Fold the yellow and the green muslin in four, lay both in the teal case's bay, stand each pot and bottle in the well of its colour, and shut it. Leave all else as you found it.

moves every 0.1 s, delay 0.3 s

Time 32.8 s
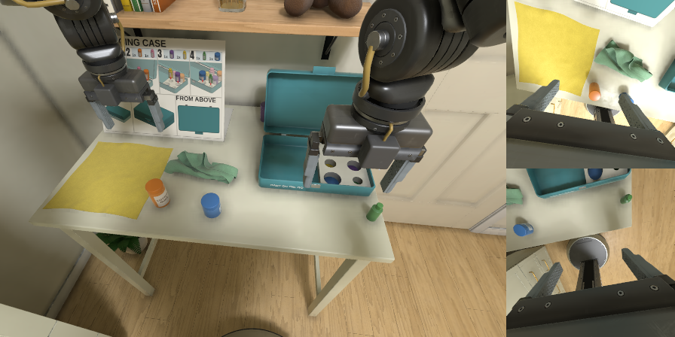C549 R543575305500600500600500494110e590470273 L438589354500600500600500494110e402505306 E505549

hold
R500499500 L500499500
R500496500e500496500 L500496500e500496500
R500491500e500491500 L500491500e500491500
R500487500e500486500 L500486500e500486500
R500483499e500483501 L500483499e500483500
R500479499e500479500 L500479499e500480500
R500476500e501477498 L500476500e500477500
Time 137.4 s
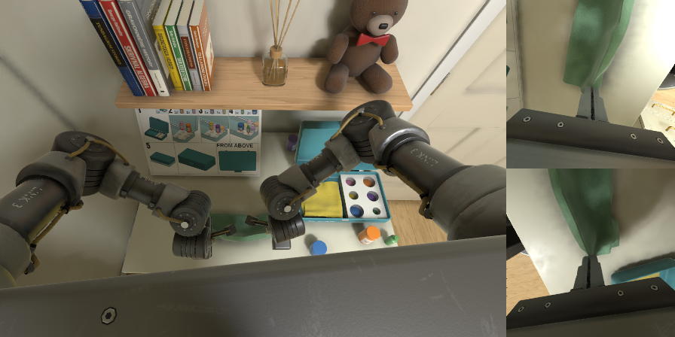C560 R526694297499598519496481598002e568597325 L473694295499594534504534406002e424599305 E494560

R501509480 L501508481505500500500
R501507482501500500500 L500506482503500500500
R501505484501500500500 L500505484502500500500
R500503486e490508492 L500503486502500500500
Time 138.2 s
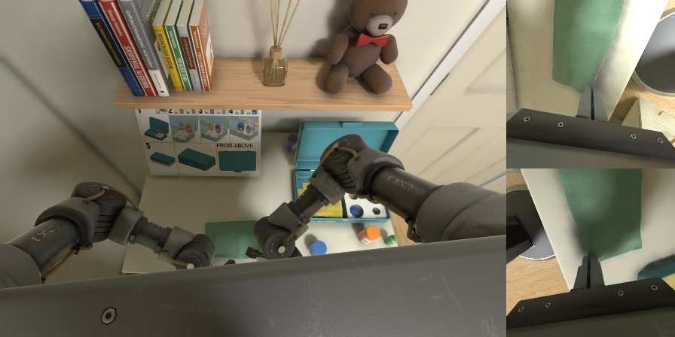C560 R527701281499597526496474597002e559611313 L473700279498588547504547412002e423620286 E494560

hold
hold
hold
R499500500500500500538 L500500500500500500530
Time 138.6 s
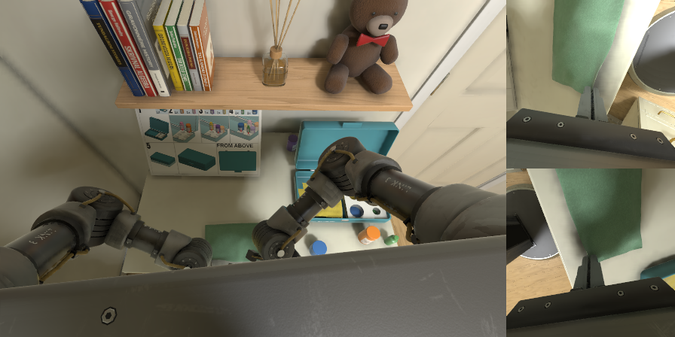C560 R527701281499597526496474597002e559611313 L473701278498588547504547412002e423620286 E494560

hold
R500500500
hold
hold
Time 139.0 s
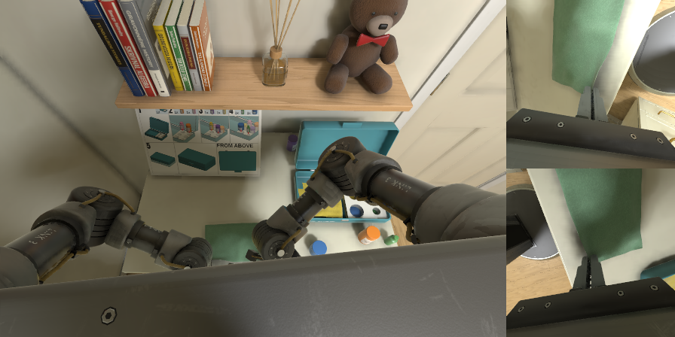C560 R527701281499597526496474597011e559611313 L473701278498588547504547412005e423620286 E494560

hold
R500493500498500500500 L500496499
R500480500495500500500e500486512 L501490499
R498472501492497499500e493474520 L500485500
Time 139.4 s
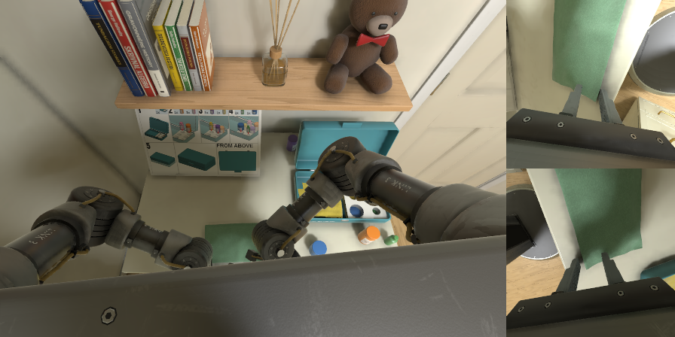C560 R527701281499597526496474597040e559611313 L473701278498588547504547412032e423620286 E494560

R495472502492492498500e490469522 L497484502e470510470
R492479503493486497500e492474517 L494484506500500500500e473504477
R489487505496483497500e493482510 L492483511e476500482
R489494506497481497500e493488506 L490485516499500500500e479497488
